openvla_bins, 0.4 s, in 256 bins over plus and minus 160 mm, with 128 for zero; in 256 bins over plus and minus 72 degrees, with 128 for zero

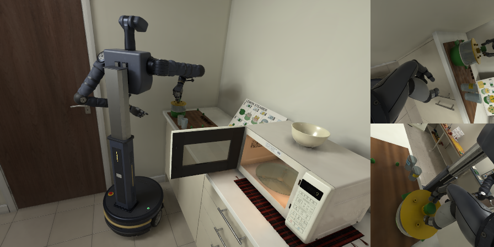R -57 -220 1753, -6 91 41, -39 36 -85, 41, tips 15 19 124, 24 74 125, 7 75 126, -10 40 66, -21 39 59. L -341 -86 1680, 90 37 -23, -19 -16 -97, 10, tips 15 -30 124, 15 -64 125, 6 -44 74, -10 -40 66, -22 -39 59. Base. Camera 701, 6 -91 -41

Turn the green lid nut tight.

128 128 128 128 128 128 87 128 132 128 128 125 128 127 123 127 128 128 128 128 128 128 128 128 128 128 128 128 25 128 128 128 128 128 128 128 128 128 128 128 128 128 128 128 128 128 128
